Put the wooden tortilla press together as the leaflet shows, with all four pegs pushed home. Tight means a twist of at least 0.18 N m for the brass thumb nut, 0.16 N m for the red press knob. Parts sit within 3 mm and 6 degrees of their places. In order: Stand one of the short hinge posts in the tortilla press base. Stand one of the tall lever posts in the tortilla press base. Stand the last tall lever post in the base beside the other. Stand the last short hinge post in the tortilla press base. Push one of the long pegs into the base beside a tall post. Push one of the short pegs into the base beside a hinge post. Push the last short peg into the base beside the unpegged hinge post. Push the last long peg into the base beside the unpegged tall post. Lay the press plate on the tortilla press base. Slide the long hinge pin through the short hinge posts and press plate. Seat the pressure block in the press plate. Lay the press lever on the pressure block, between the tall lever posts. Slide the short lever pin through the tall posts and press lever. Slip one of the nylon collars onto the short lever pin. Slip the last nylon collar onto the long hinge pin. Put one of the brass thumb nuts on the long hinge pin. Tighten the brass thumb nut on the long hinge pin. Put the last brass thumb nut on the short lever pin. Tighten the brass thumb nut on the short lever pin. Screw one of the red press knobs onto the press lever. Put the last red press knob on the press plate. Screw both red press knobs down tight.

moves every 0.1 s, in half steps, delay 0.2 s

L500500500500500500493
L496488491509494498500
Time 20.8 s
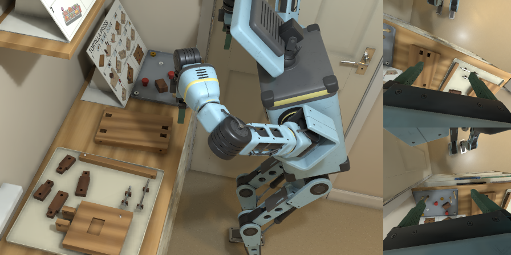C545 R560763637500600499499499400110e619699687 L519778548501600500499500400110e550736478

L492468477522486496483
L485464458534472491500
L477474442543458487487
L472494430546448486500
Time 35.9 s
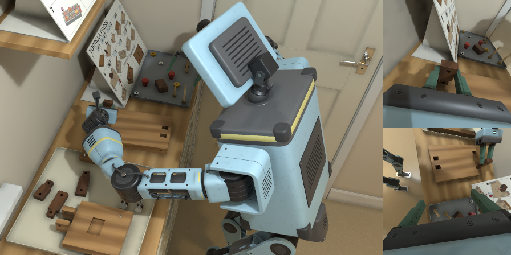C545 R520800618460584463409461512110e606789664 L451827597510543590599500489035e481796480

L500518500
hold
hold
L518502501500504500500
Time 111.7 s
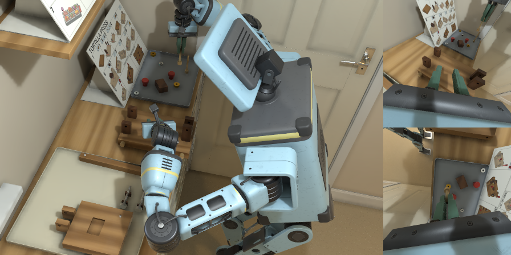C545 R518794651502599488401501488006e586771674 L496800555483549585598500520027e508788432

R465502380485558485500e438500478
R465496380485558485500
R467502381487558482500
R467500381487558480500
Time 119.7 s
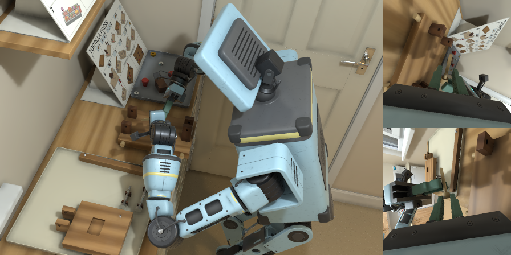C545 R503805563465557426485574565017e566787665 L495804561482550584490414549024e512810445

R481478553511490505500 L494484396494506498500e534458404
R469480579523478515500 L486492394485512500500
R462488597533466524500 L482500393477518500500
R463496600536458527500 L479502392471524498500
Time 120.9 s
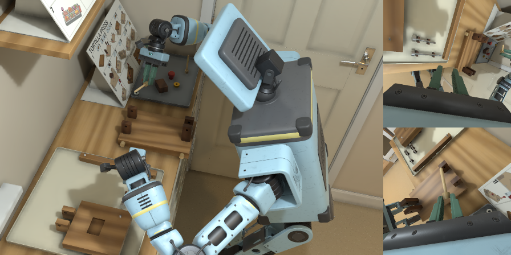C545 R486801610484583447417518553017e564778665 L487800496510580559513440579024e525788410

R481570553519464507500e488508490
R489582532511480505500
R494580515505492504500
R499582504
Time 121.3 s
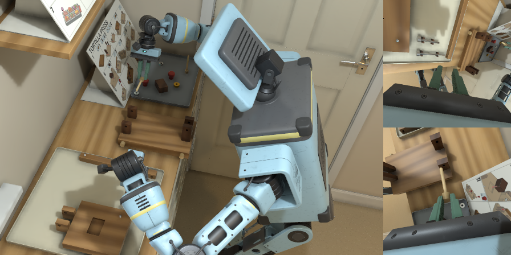C545 R481812626493591459402503522017e558779662 L486800495511581558515441580024e525787409

R500578500
R500566500500500500500
R500550500
R500526500
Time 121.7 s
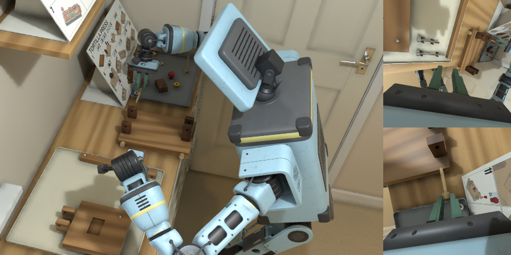C545 R480830628494592461402501518017e559785662 L486800495511581557515441580024e525787409

hold
R500500500
hold
hold
R499504498
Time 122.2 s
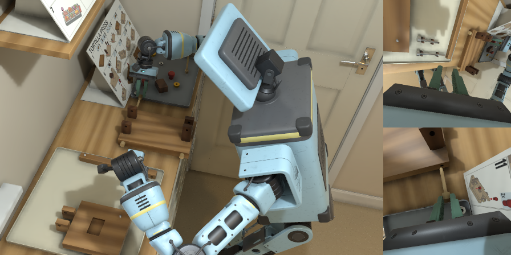C545 R480836628493592461402501518017e560788661 L486800495511581558515441580024e525787409

R497508495
R497510495
R497508497
R497508495
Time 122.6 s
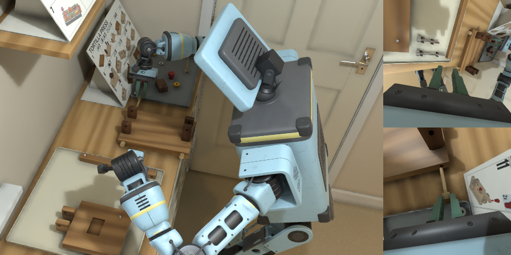C545 R480838627494592461402501518017e560788661 L486800495511581558515441580024e525787410

R498506491498500501500
R497502489
R497502489496500501500
R498502487
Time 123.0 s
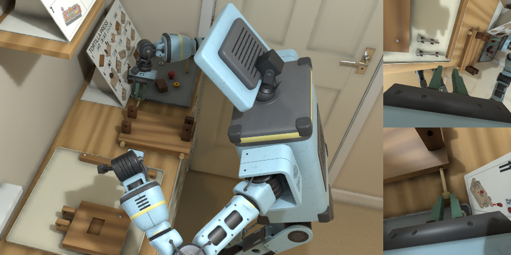C545 R479839626493591460402500518017e559789660 L486800495511581558515441580024e525787410

R499504487496500499500
R499502489
hold
R499500498499500502500
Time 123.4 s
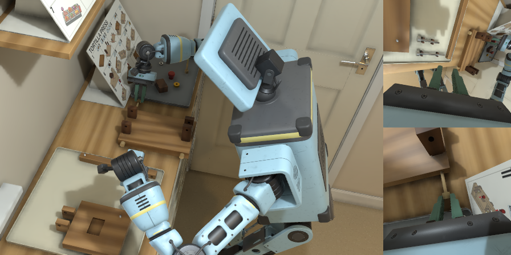C545 R479840623493590457402501518017e558790660 L486800495511581558515441580024e525787410

hold
hold
R498504491494500500500
R497506481487500501500
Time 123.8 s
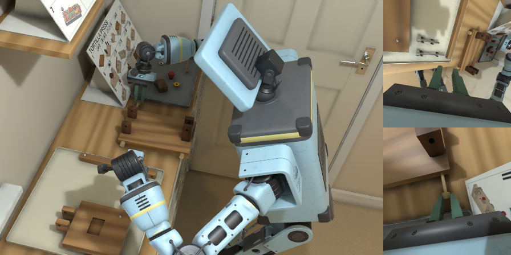C545 R479840623492590457402500518017e558790660 L486800495511581558515441580024e525787409

R495506474489500501500
R496504472
R496500470
R496500472
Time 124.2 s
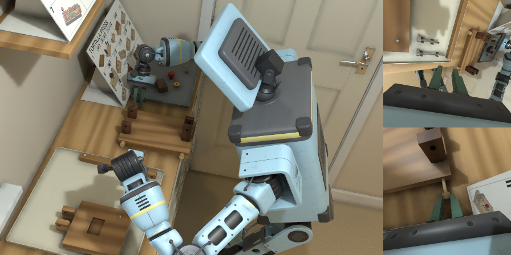C545 R478841618492587451402501518017e558792659 L486800495511581557515441580024e525787409

R494500476
R495500480
R496500484
R497500489
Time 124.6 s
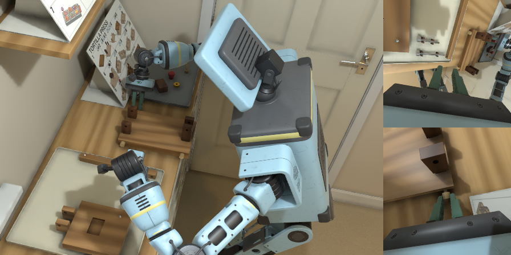C545 R477841612492587451402501518017e556793657 L486800495511581558515441580024e525787409

hold
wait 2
R501500498
R501500498499500502504
hold
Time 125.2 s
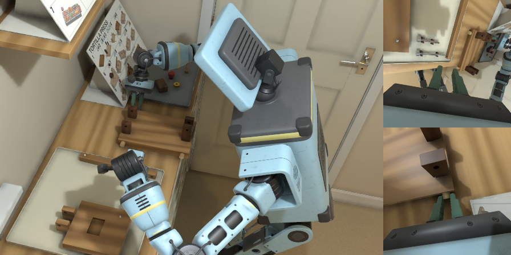C545 R476841611492587451402501518017e555793656 L486800495511581557515441580024e525787410

R501498498500498500514
hold
R501480504
R502450515
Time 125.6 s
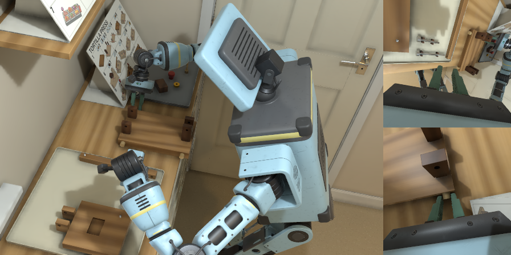C545 R476841610492587451402500517028e556793657 L486800495511581558515441580024e525787410

R503434518
R502442515
R501464511
R501486504
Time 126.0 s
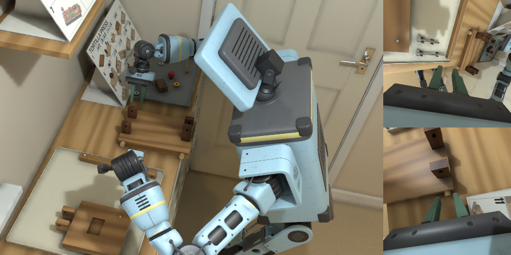C545 R477830613492587451402500517031e556789658 L486800495511581558515441580024e525787409

hold
R500500500
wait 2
Re498516493
Re497530489
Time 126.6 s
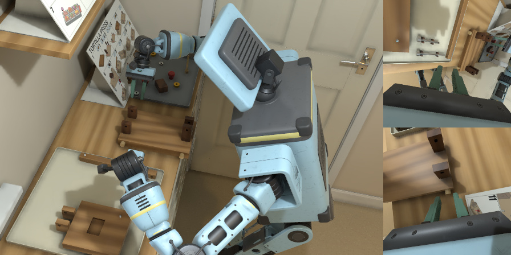C545 R477827614492587451402501517031e556787659 L486800495511581558515441580024e525787409

Re498534487
R500500500e496536484
Re495534482
Re495534482
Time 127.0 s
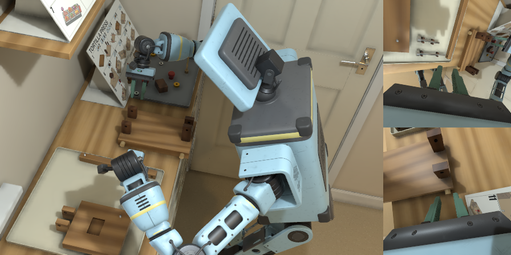C545 R477827614492587451401501517031e556793657 L486800495511581558515441580024e525787409

R500500500500502500500e493534479
Re494534477
hold
hold
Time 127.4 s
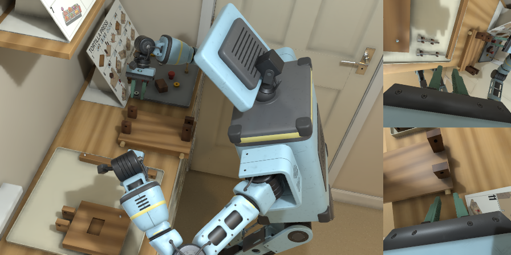C545 R477827614492587451402501518031e555800653 L486800495511581557515441580024e525787409

hold
R507498510500516492500
R516494523499532483500
R524492532498546479500
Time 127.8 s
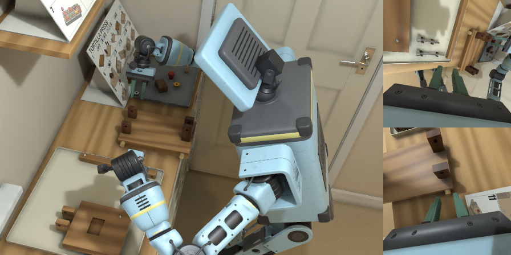C545 R477827614492587451402501520031e554803651 L486800495511581558515441580024e525787409

R531490538499556475500
R532488542497560474500
R532490542497560474500
R532490542497562474500e533500522
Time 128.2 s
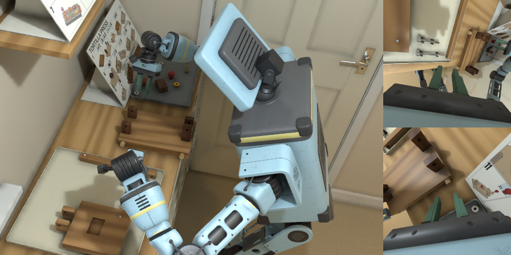C545 R483825622489588454418518554031e560802656 L486800495511581558515441580024e525787409

R532490542497562474500
R532490542495562474500
R530488540494562476500
R530490540494562476500
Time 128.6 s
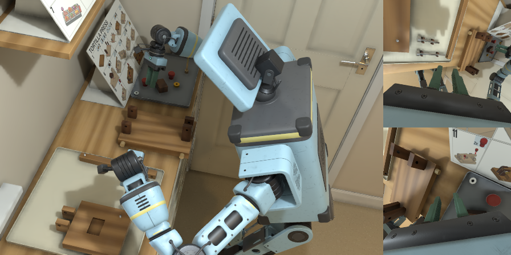C545 R490822631486589458456533584031e568802661 L486800495511581558514441580024e525787409

R532490542494562476500
R532488542494562477500
R532490540494562477500
R532490542491562479500
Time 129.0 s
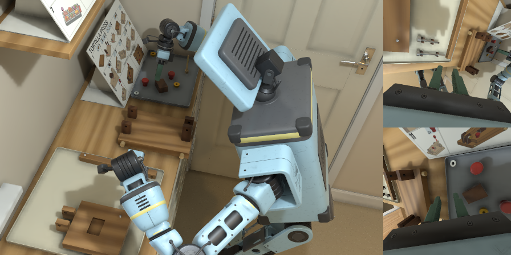C545 R497820641483590461506540591031e577799666 L486800495511581558515441580024e525787409

R532490542491562479500
R532488542491562479500
R532490542491564481500
R532490540491564481500
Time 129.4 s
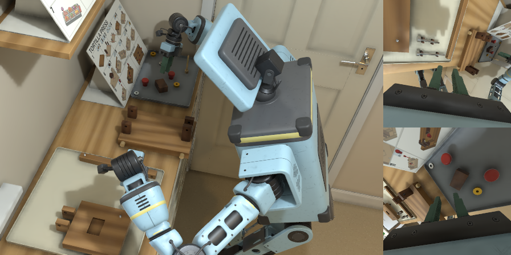C545 R503818649480591464548541577031e586795670 L486800495511581558515441580024e525787409

R532490540491562481500
R530488542490562483500
R530488542490564483500
R532488542488564482500
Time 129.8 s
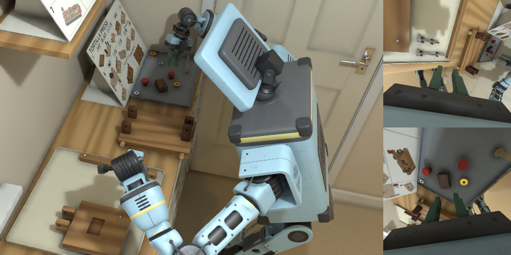C545 R511815659477592468587534536031e596789674 L486800495511581558515441580024e525787409

R534490543488564484500
R532490542487564486500
R532490542487562486500
R532490542487562486500
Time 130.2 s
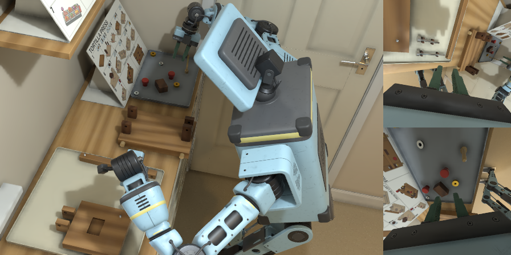C545 R518813668474592472596523487031e606778676 L486800495511581558515441580024e525787409

R532492540487564486500
R532494540487564486500
R532500540487560488500
R526512532488548492500
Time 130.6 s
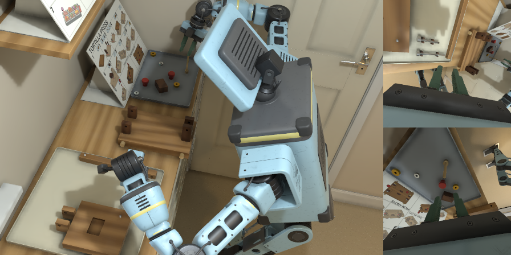C545 R525811677471593476580510441031e615759675 L486800495511581558515441580024e525787409

R517520521491532495500
R507514510497516497500
hold
hold
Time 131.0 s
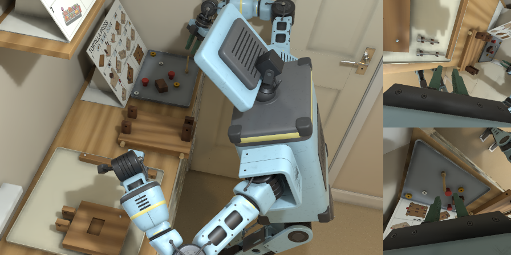C545 R530813684469593478557500418031e619750672 L486800495511581558515441580024e525787409

R500500500
hold
R498508499
R494520498
R494532498
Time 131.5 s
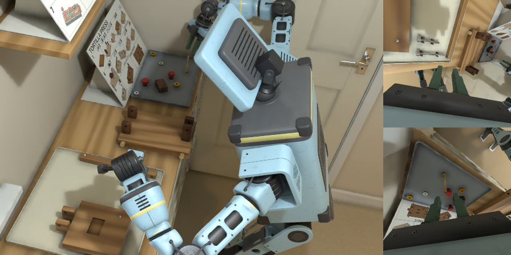C545 R530814684469593479557500418031e619750672 L486800495511581558515441580024e525787409

R494538500500498500500
R496538501
R498532499
R500522500500500500487
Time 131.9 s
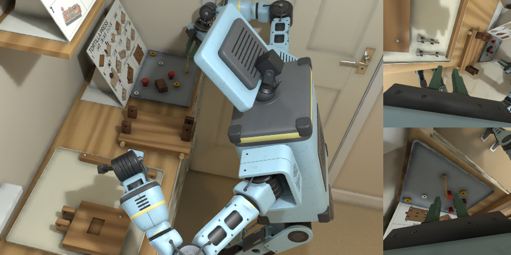C545 R529820684470593479557500418031e618753673 L486800495511581558515441580024e525787410

R500510500
R500504500500500500478
R498504499
hold
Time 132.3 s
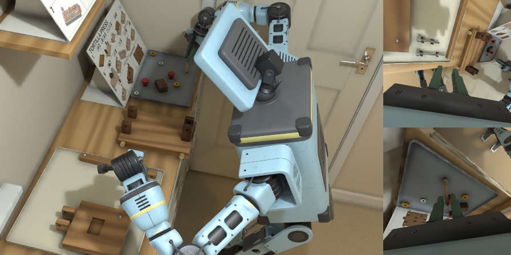C545 R528825684470593478557500418018e617755674 L486800495511581558515441580024e525787410

hold
R501478498 L504500524506508510500
R498454493 L509500550512520522500
R490438468498492499500e500498500 L514502568515528533500
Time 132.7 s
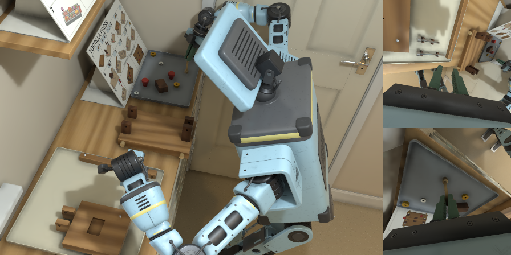C545 R528825684470593478557500418007e617756674 L486800495511581558515441580024e525787410

R483442437494482498500 L515502579518530540500
R477458421492476498500 L513500579518530540500
R475482414490474497500 L513500572517526536500
R474490409490474499500e457622511 L513500570515524535500
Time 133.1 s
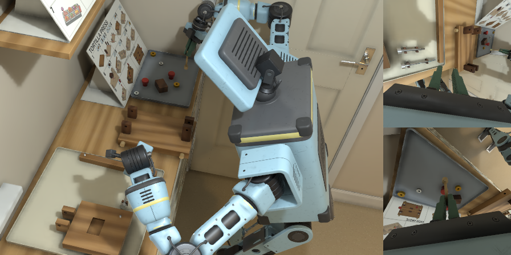C545 R527815678471593476561499421007e617755674 L488800506505577564538440570024e522792414

R474488407490472499500e441630502 L513500570514524539500
R472486403489472501500 L513498572513524541500
R468486393487470501500 L515498579513524543500
R466486386487468501500 L516500583514524548500
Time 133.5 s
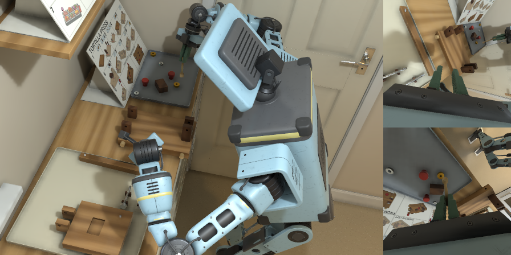C545 R521810657479591463577492437007e607777676 L492800525497568573571450550024e519797421

R467484382485466502500 L515500585512524551500e480522548
R467484382484466504500e416536472 L516498583510524553500e481518551
R469484383484468506500e421520471 L515498571508518544500e487518546
R469484383481470507500e421522465 L511498555507512533500
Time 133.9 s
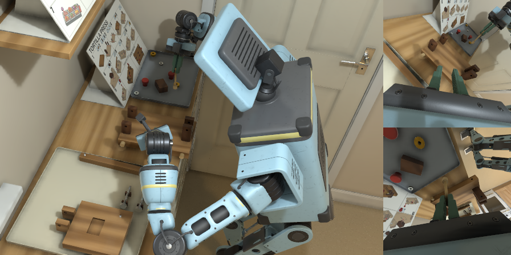C545 R514806632489586451590488459007e588793671 L495800543488558581592476531024e514803431

R468486385482470505500 L504500528505506520500
R466484384481470507500 L500500508502502507500
R466482384481470509500
R468482385479472509500 L501500498
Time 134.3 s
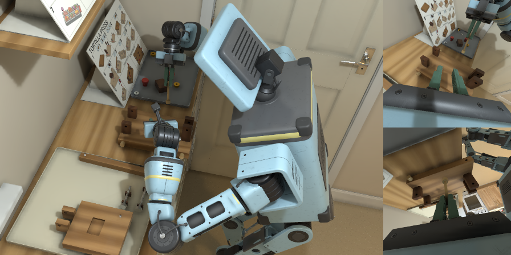C545 R507803606499579439598488483007e569798663 L498799555483550585598500520024e512806440

R468482385479472509500
R469484389479474509500
R475486406483478510500
R481490428485484508500
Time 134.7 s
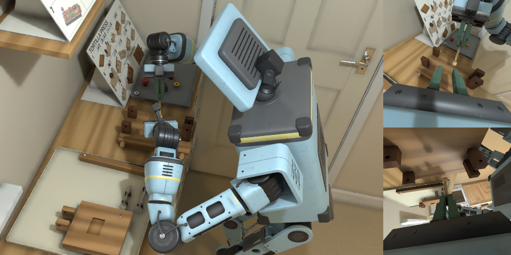C545 R499799580510569428599493508007e552802649 L498799555483550585598500520024e512806440

R490494462e480510467
R497498489498498501500e494508486
Re501502498
hold
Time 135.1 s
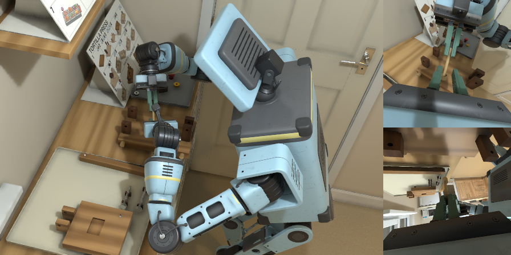C545 R495797564516562423598500520007e543804638 L498799555483550585598500520024e512806440

L499502502
L494510513
L490516526
L490522537
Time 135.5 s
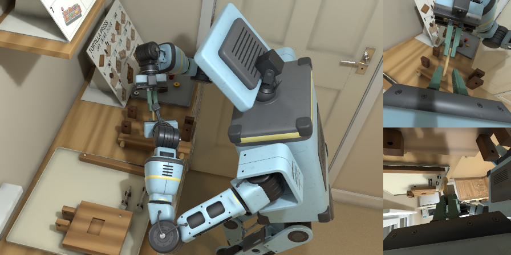C545 R495797564516562423598500521007e543804638 L498799555483550585598500520024e512806440

L492522537500500500493
L495514524
L497506510500500500477
hold
